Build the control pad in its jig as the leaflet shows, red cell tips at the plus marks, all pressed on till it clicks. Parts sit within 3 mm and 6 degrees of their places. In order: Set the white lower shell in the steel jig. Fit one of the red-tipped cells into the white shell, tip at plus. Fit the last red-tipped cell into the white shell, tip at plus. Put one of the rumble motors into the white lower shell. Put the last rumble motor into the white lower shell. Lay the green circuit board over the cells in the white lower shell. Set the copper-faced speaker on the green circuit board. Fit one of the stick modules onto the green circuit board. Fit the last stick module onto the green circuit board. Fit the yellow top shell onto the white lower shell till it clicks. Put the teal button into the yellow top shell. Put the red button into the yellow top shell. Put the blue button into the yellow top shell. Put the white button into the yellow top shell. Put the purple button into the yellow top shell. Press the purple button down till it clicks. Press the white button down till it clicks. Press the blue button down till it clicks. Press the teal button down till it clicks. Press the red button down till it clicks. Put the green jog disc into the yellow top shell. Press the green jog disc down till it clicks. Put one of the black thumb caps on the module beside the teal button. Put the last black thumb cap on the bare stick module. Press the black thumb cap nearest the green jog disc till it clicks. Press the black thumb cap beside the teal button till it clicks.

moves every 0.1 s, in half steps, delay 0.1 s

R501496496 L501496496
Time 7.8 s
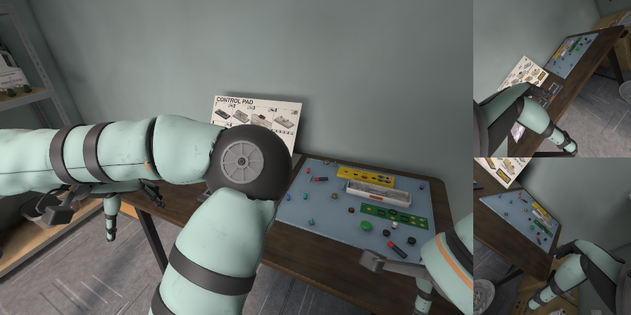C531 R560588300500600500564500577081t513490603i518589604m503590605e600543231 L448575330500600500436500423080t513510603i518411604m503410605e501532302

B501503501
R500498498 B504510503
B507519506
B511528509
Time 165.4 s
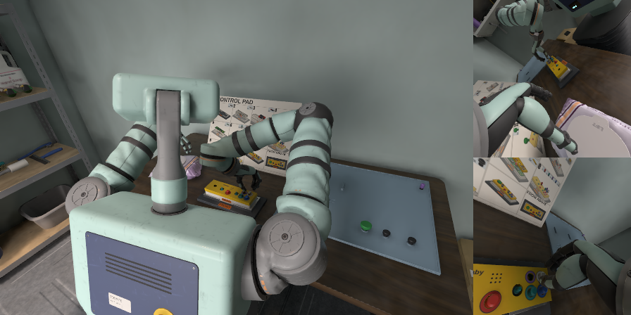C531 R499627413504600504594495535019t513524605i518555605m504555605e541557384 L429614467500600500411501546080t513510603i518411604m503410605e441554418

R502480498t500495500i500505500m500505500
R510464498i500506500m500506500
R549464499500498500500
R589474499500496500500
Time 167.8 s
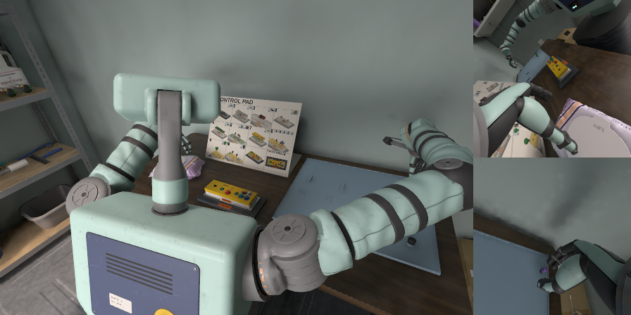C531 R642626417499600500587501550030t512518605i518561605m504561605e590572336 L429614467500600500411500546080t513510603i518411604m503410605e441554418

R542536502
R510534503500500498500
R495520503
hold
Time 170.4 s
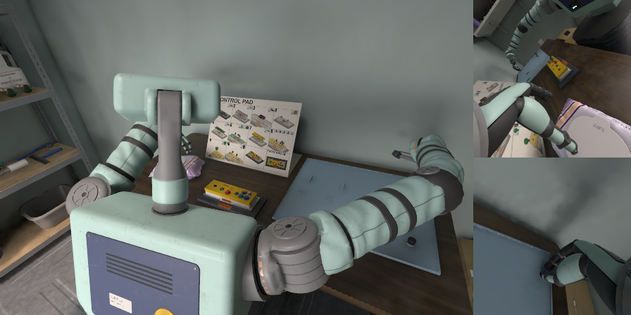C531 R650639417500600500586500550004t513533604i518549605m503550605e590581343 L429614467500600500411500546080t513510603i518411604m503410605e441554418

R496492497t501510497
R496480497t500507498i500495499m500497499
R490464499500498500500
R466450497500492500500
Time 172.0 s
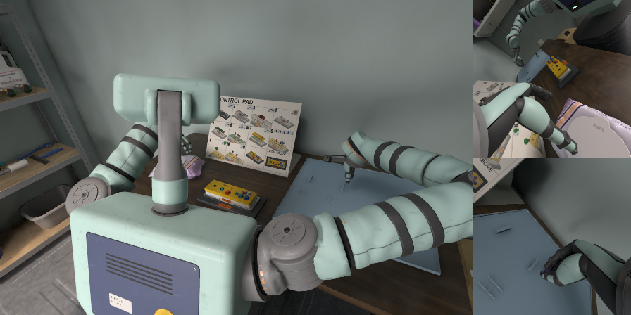C531 R580625416502600503541497591004t513533604i518549605m503550605e591568322 L429614467500600500411500546080t513510603i518411604m503410605e441554418

R371492497500466500500e497494536
R373492495500466500500e493496545
R373494495502468502500e490492551
R373494497502466502500
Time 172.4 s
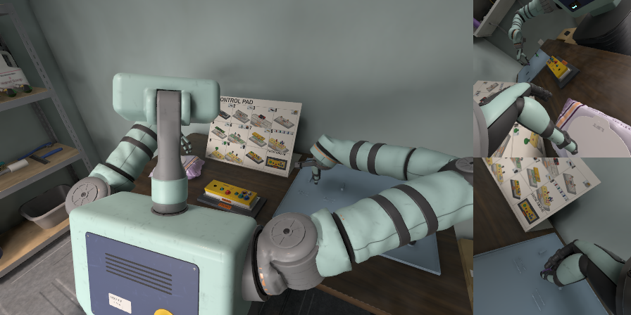C531 R553624415501600504517495598004t513533604i518549605m503550605e590566328 L429614467500600500411500546080t513510603i518411604m503410605e441554418

R373492497500466502500
R371492495500468502500
R373492495502468502500
R375494497502466502500
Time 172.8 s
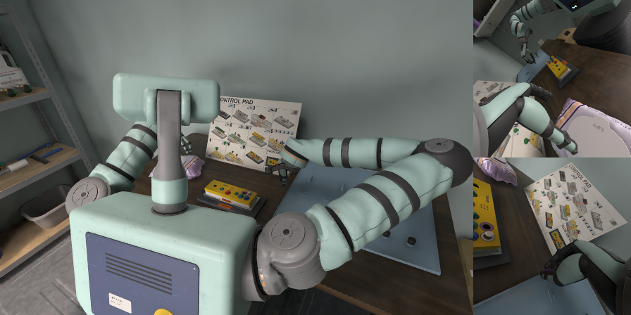C531 R526623414500600505493495600004t513533604i518549605m503550605e586564342 L429614467500600500411500546080t513510603i518411604m503410605e441554418

R377494496502468502500e455492582
R387498495502470502500t500510496m500495498
R404506496502474500500
R438516497502484500500
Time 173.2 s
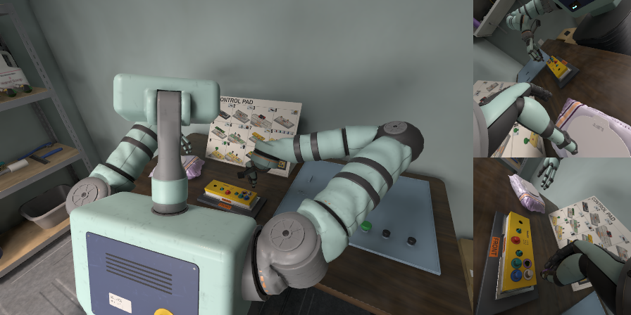C531 R501623414498600506470494595004t513533604i518549605m503550605e577562359 L429614467500600500411500546080t513510603i518411604m503410605e441554418

R472522498
R494514499500498502500
R500504498
hold
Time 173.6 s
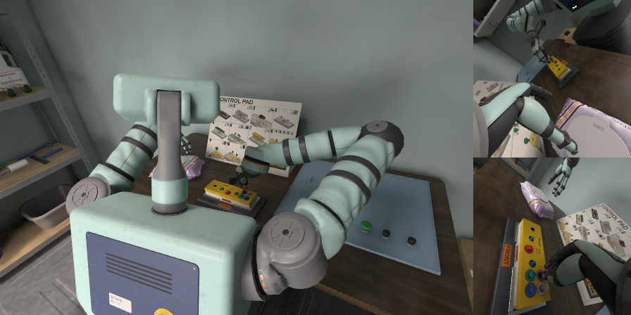C531 R495627414498600506465493594004t513533604i518549605m503550605e572564366 L429614467500600500411501546080t513510603i518411604m503410605e441554418

hold
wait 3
R502498498
hold
hold
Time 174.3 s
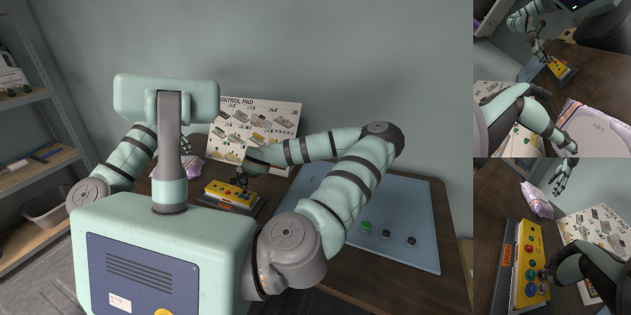C531 R495627414497600506465493594004t513533604i518549605m503550605e573565366 L429614467500600500411501546080t513510603i518411604m503410605e441554418

hold
R499500496505500497500
R495502495507500493500
R494500497505500495500
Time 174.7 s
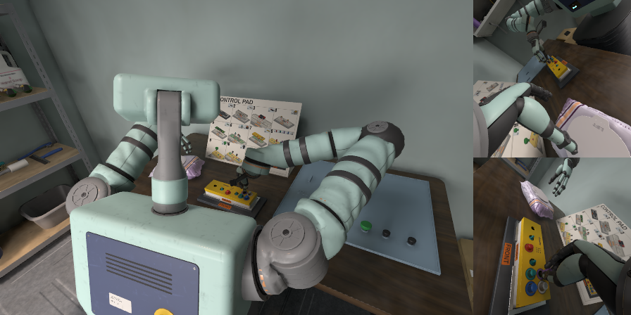C531 R495628414499600508465492593004t513533604i518549605m503550605e572565366 L429614467500600500411501546080t513510603i518411604m503410605e441554418

R498500498t499510497m501495498
R501502496
R500504498
R500510498
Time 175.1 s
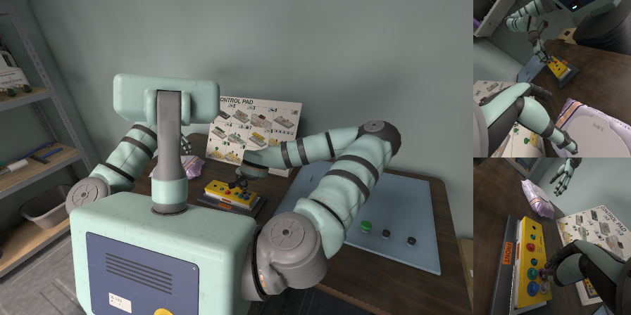C531 R495629414501600510465491593004t512533604i518548605m503550605e571565367 L429614467500600500411501546080t513510603i518411604m503410605e441554418

R498514498
R498510498
hold
hold
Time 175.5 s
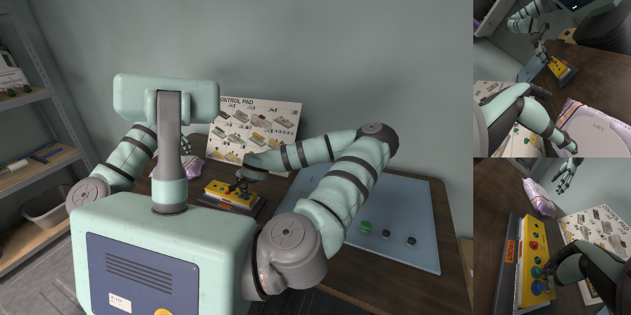C531 R495631414501600510465491593004t512533604i518548605m503550605e571566368 L429614467500600500411501546080t513510603i518411604m503410605e441554418

hold
Rt500505498i500497499m500497499
Rt501500500i500499500m500499500
R500502498t500499500i500501500m500501500
R500500498t500498500i500502500m500502500
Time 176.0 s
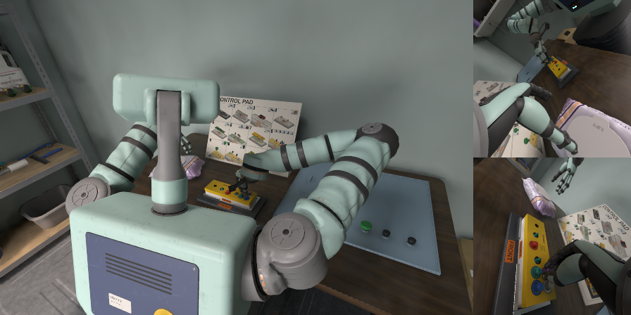C531 R495631414501600509465491593005t512532604i518549605m503550605e571566368 L429614467500600500411501546080t513510603i518411604m503410605e441554418

R500492498t500497500i500502499m500502499
R500484498t500496500i500502499m500502499
R500478498t500492500i500505500m500504500
R498478498t501494500m500503500
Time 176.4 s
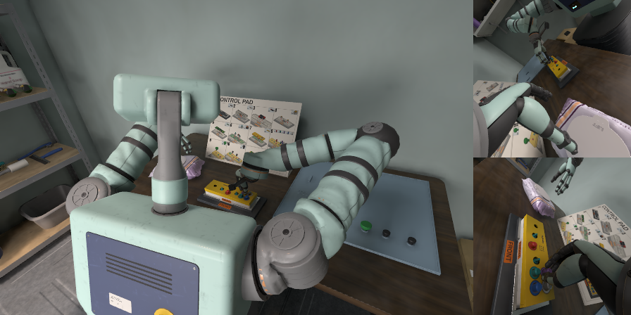C531 R495630414501600509465491593010t512530604i518551604m503553605e571566367 L429614467500600500411501546080t513510603i518411604m503410605e441554418

R498486498i500502501m500501500
hold
hold
Rt500503500i500498500m500498500
R500496498t500505500i500495500m500496500
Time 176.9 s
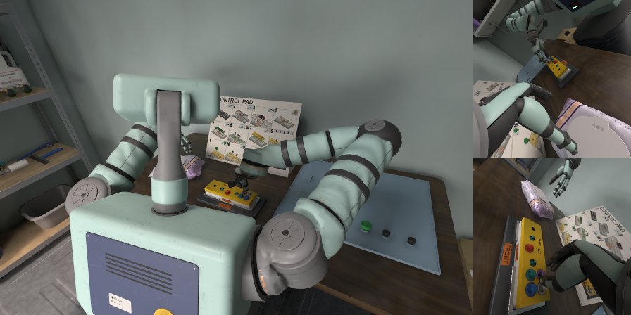C531 R495627414501600510465491593018t513524604i518555605m503555605e571564367 L429614467500600500411501546080t513510603i518411604m503410605e441554418

R500496500498500500500m500496500
R500496500496500499500t500504500i500495500m500496500
R498498500494500499500t500504500i500495500m500496500
R498498500494500501500t500504500i500495500m500496500
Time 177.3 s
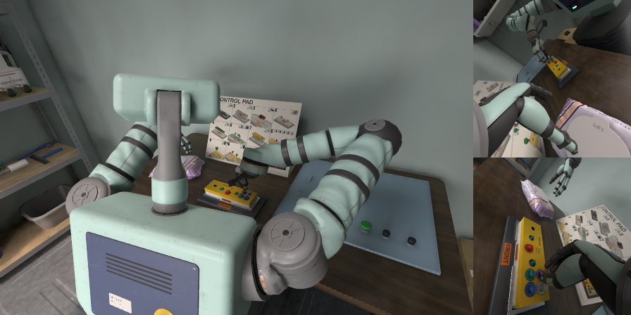C531 R495627414501600508465493593009t513529604i518550605m503551605e571564367 L429614467500600500411501546080t513510603i518411604m503410605e441554418

R500496500494500501500t500504500i500495500m500495500
R500496500494500501500t500504500i500495500m500495500
R500496500496500501500t500504500i500496500m500495500
R500498500496500499500t500502499m500499500
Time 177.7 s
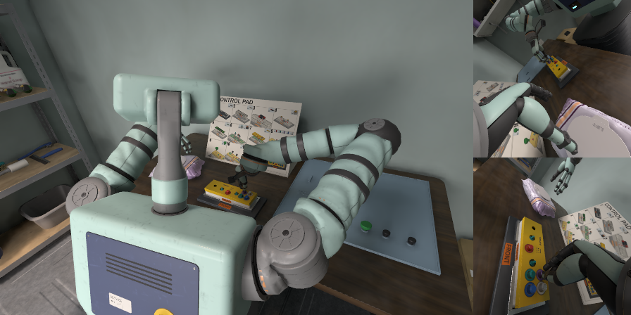C531 R495627414500600503465497594000t513533604i518545606m503546605e571563367 L429614467500600500411501546080t513510603i518411604m503410605e441554418

R498498500496500499500t500506498i499494498m500498499
R498498500t501511496i499491496m501497498
R500506498t501508498i499494498m500498499
R500516498t501504499i500497499m500499500
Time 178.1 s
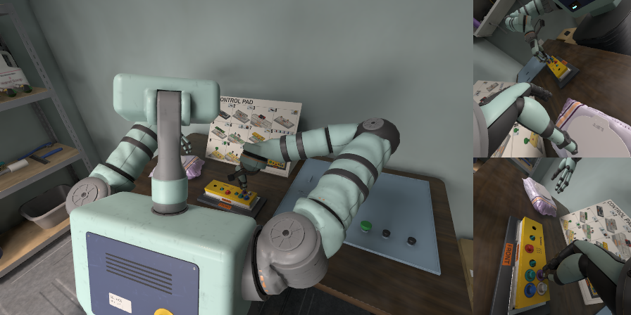C531 R495627414500600500465500594000t512536604i518542605m503543604e571563367 L429614467500600500411501546080t513510603i518411604m503410605e441554418

R500520498t501503499m500500501
R500520498m500500501
R500518498t501507498i499494498m500500501
R501514496
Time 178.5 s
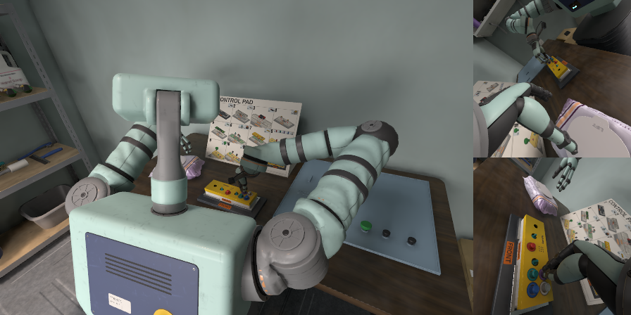C531 R495630415500600501465499594000t512535604i518542606m504541603e570565368 L429614467500600500411501546080t513510603i518411604m503410605e441554418

R501498496
R505482495
R518480487t502507497
R530488478m500498499 L499492494502500500500
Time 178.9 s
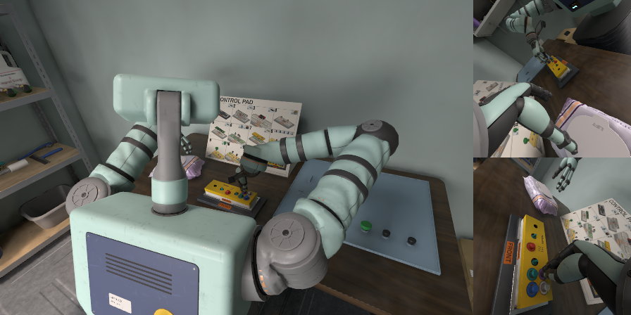C531 R495629414500600500465500594000t512536604i518542605m503542605e571564367 L429615468500600499411501546080t513510603i518411604m503410605e441555418

R523502481t502509497i499494498
R509514491t502511497i499493497m500497499
R500520500t502511496
R498520502t502509497i499494497m501498499
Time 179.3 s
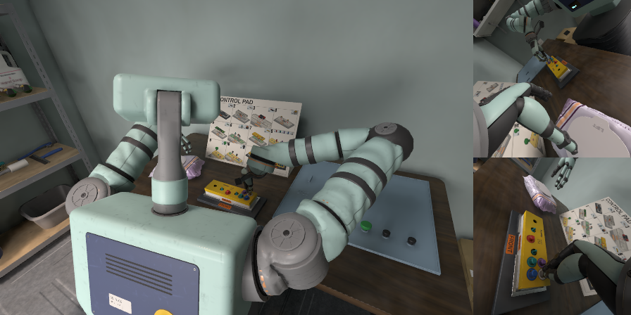C531 R500629411500600501465499594000t512537604i518542605m503542605e575565363 L429614467500600500411500546080t513510603i518411604m503410605e442554418

R500518498
R500512498t502510496i498492497
R500496500i498490496 L500500502
R497480495m500499500
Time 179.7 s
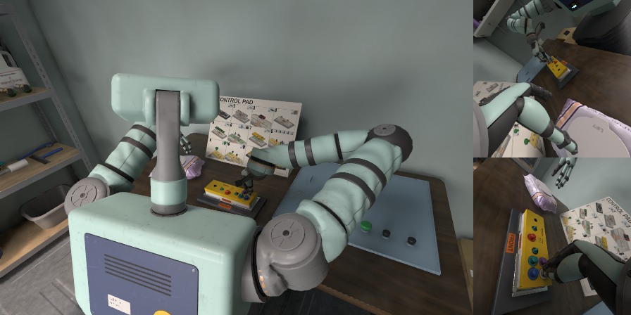C531 R500630412500600501465499594000t513538604i518544606m504540603e575565363 L429614467500600500411500546080t513510603i518411604m503410605e442555418

R489478480e494482497
R479486463t502509497i499492497
R484494469t502510496
hold
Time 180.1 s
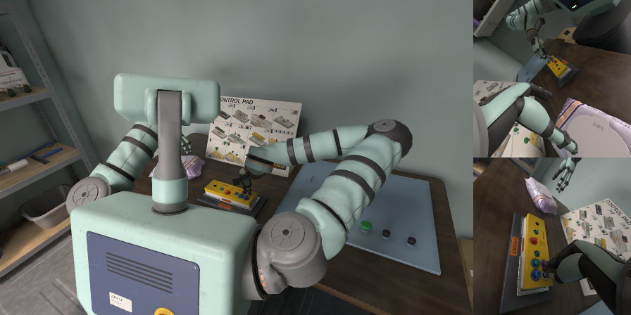C531 R497627408500600501465499594000t512537604i517542606m504541604e574562363 L429614467500600500411500546080t513510603i518411604m503410605e442554418

hold
hold
R498506498
R496516497t501502499i500496498m500500501
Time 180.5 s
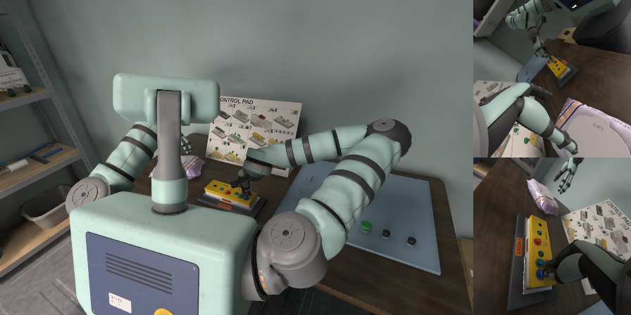C531 R497627407500600500465500594000t512538604i517543606m504541604e574562363 L429614467500600500411500546080t513510603i518411604m503410605e442554418

R498522498i501496499
R500520500i501497499m500501500
R500518498t501507498i500494498m500501501
R501514496
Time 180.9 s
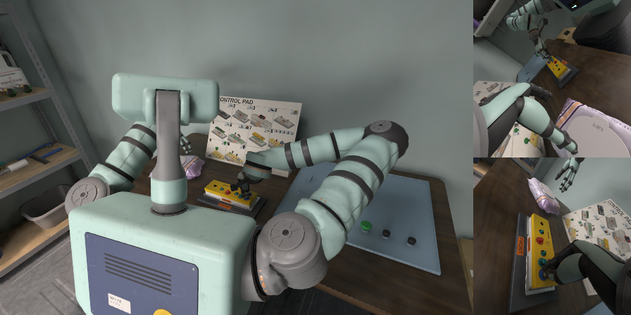C531 R496630407500600501465499594000t512536604i518543606m504540603e573564364 L429614467500600500411500546080t513510603i518411604m503410605e442554418

R500498498i499494498m500500501
R498482500
R482480509i499496498
R467488515
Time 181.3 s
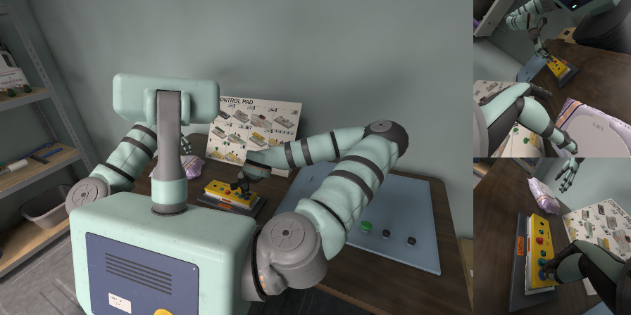C531 R496629407500600500465500594000t512536604i518541605m504541604e573563364 L429615468500600500411500546080t513510603i518411604m503410605e442555418

R472502510t502507498
R490514502t502508497i499496498
R500520498
R502520498m500499500
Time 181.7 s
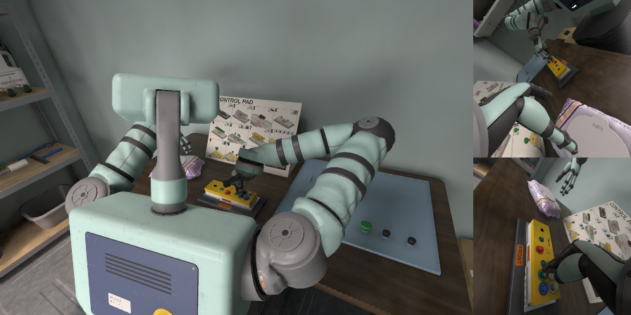C531 R492629410500600500465500594000t511536604i518540605m504541604e569563369 L429614467500600500411500546080t513510603i518411604m503410605e442554418

R501518496t502511496i499493497m500499500
R503514496t502508498i500495498m500500501
R502498498
R498482500
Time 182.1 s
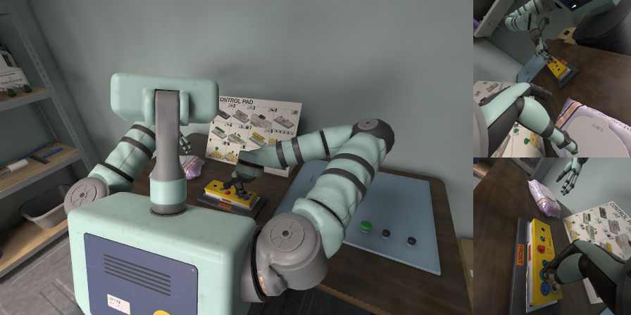C531 R491630409500600501465499594000t511536604i518539604m504540603e569564369 L429614467500600500411500546080t513510603i518411604m503410605e442555418

R478480511t502504499i499500500m500500501
R457486520t502504499
R446494524i499500500
R450498523t502506498i499498499
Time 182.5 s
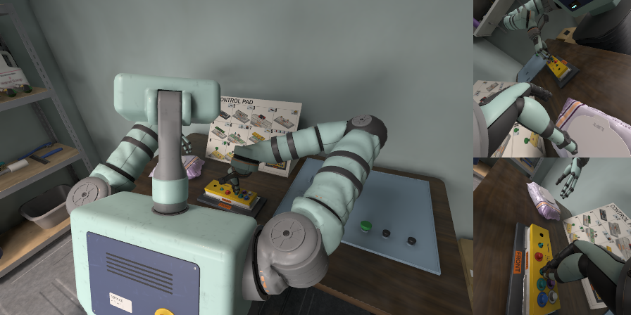C531 R487627412500600500465500594000t511536605i518541605m503542605e565562372 L429614467500600500411500546080t513510603i518411604m503410605e442554418

R470508514m500499499
R490516502i500497499
R500520498t502507498i500497499m500498499
R503520496m500499500
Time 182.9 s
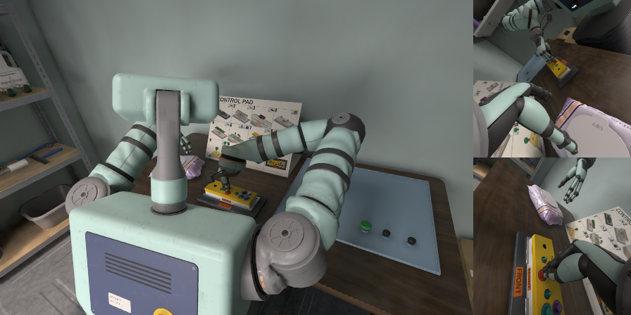C531 R480629416500600500465500594000t511536605i518541605m503541604e558564378 L429614467500600500411500546080t513510603i518411604m503410605e442554418

R503518496t502509498i499494498
R502516498
R502498498
R502480498t502508497
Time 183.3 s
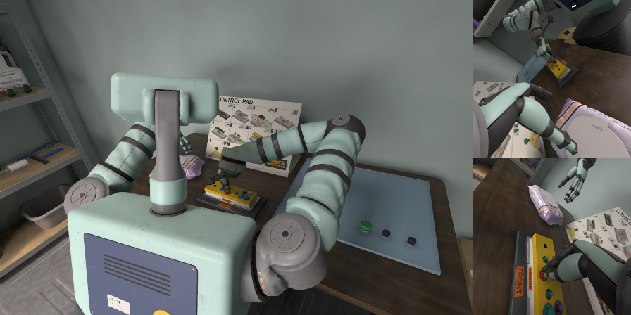C531 R480630416500600501465499594000t511536605i518541605m503541603e558564378 L429614467500600500411500546080t513510603i518411604m503410605e442555418

R500470498t502503499i500499500m500500501
R499468494t502502499
R499478494t502503499
hold
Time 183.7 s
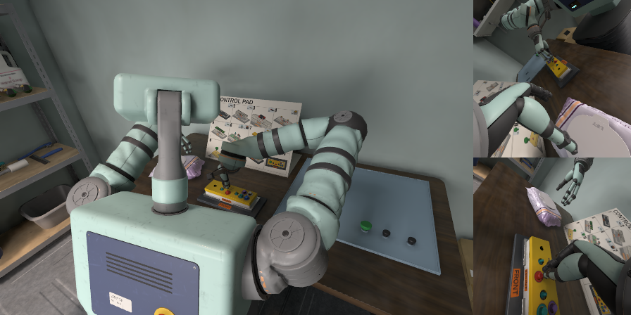C531 R480625416500600500465500594000t511536605i518542605m503542605e558561377 L429614467500600500411500546080t513510603i518411604m503410605e442554418

hold
hold
hold
Rt501502500i500499500
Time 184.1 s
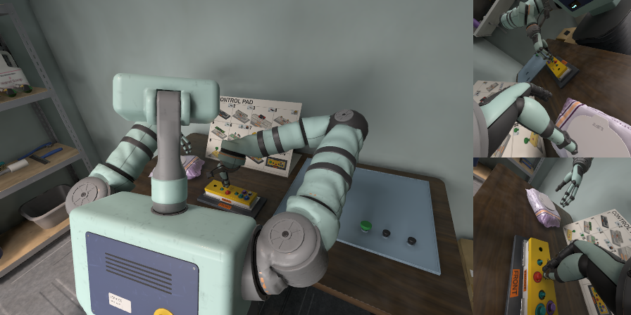C531 R480624416500600500465500594000t511536605i518542605m503542605e558561377 L429614467500600500411500546080t513510603i518411604m503410605e442554418

R500496498
hold
Rt501502499
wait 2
Rt501502499i499498499
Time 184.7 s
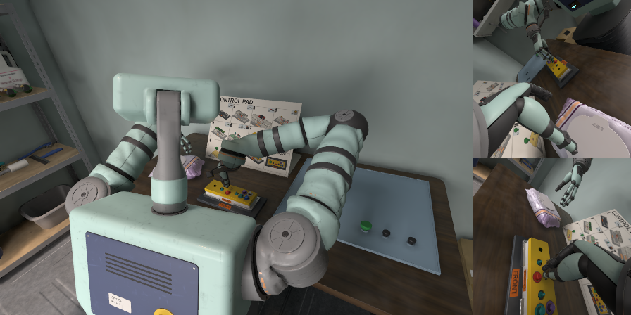C531 R480624416500600500465500594000t512536605i518543606m503542605e558561377 L429614467500600500411500546080t513510603i518411604m503410605e442554418

Rt501503499
Rt501504499i499497499
Rt501505499m500499499
Rt501504499
Rt501503499i500497499
Rt501502499i500498499
hold
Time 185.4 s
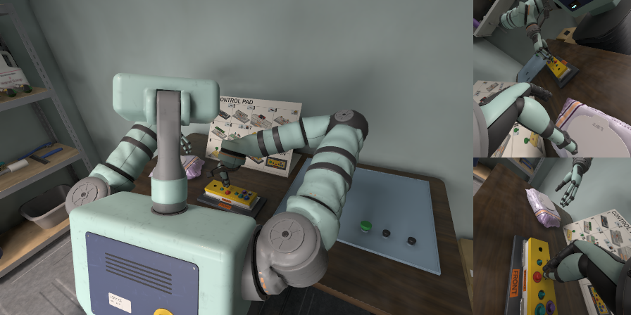C531 R480624416500600500465500594000t511536605i518543606m503542605e558561377 L429614467500600500411500546080t513510603i518411604m503410605e442554418

Rt501503499i500498499
Rt501504499i500497499
hold
hold
hold
hold
Ri499498499
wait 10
Ri500498500
Rt501503499
hold
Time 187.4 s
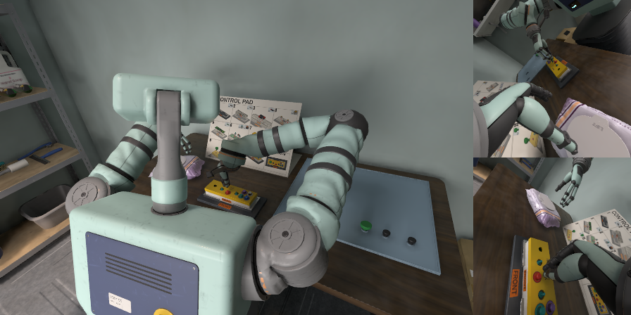C531 R480624416500600500465500594000t512537604i518544606m503542605e558561377 L429614467500600500411500546080t513510603i518411604m503410605e442554418

Rt500502499
Rt500501499i500498499
hold
Rt501503499i500498499
R501494496
